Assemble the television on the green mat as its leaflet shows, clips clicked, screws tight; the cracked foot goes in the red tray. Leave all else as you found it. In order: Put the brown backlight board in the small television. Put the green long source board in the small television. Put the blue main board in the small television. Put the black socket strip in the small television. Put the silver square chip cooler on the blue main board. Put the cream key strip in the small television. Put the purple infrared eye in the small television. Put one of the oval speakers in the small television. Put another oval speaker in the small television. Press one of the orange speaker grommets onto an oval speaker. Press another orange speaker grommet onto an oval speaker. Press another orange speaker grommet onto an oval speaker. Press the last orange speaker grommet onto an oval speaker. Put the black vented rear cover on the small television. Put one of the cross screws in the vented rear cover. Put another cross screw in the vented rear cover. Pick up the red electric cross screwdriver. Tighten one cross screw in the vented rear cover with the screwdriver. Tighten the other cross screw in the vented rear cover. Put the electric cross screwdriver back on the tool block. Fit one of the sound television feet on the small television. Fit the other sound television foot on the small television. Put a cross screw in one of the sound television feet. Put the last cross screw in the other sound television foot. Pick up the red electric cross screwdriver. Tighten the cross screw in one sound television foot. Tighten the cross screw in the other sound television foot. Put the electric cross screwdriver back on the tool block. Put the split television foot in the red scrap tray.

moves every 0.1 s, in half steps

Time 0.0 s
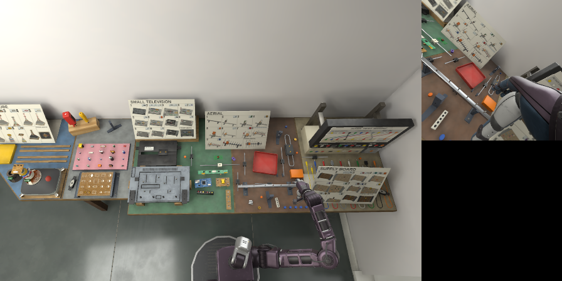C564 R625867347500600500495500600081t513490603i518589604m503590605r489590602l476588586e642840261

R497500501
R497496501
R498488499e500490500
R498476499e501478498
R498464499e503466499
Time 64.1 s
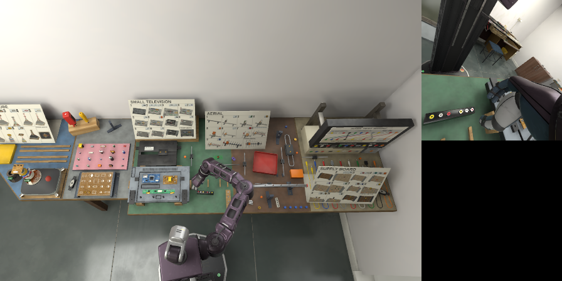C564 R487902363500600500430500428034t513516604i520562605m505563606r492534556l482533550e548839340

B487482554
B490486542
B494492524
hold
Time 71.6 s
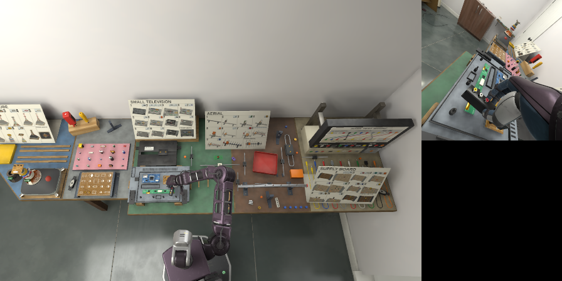C564 R447899361501600499403501524013t513527603i520553605m506553605r492536547l482535542e522815350

R446492508502558501500
R439492504502560501500
R438494502502560501500
R441496501502560501500
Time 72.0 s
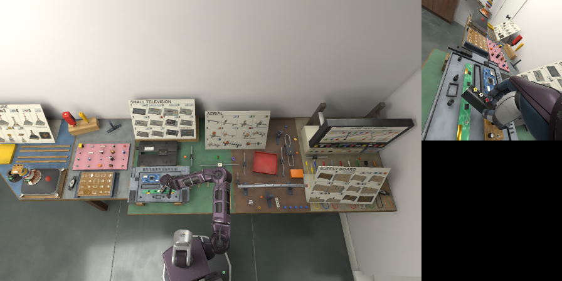C564 R437898363500600499419501559013t513527603i520553605m506553605r492536547l482535542e517826352

R444496500502558501500
R442496499503558499500e413514493
R442494499503558499500e409506489
R442494499501558498500e404500481
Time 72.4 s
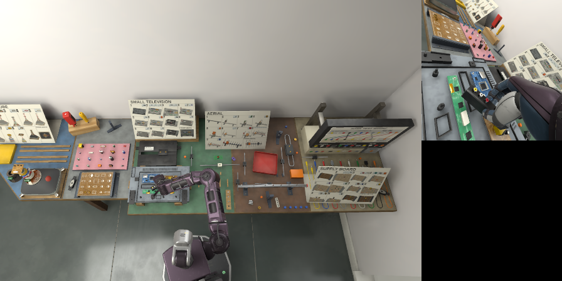C564 R427898364500600500444500583013t513527603i520553605m506553605r492536547l482535542e501829351

R444496500500556500500e405502475
R445496501502556501500e407498470
R451498499502548501500e417502468
R460500499503540499500i498490496m499488494e434518470
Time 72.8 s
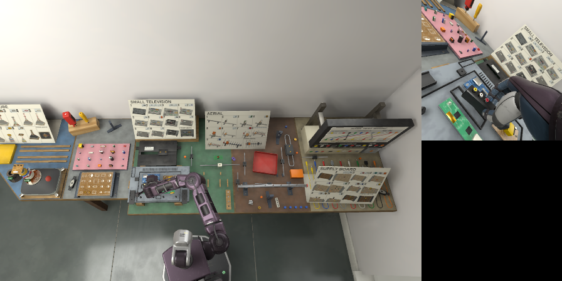C564 R415897364500600500482500598013t513527603i520553605m506553605r492536547l482535542e484829346

R471516499501528498500e454538476
R480536499500520500500e472556481
R489542499500510500500t503523490i498489496m499488494e487554486
R496536498t503524490e497544492
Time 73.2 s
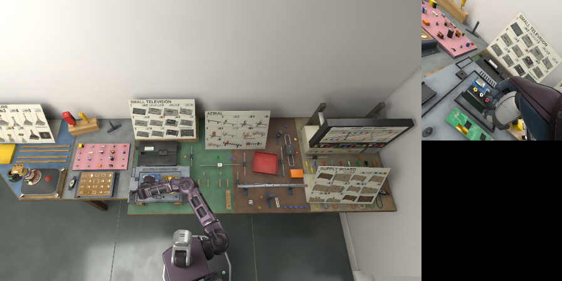C564 R411902365501600499498501600012t513527604i520553604m506552604r492536547l482535542e477838342

R499520497502502501500m499487494
Rt502524489
hold
hold
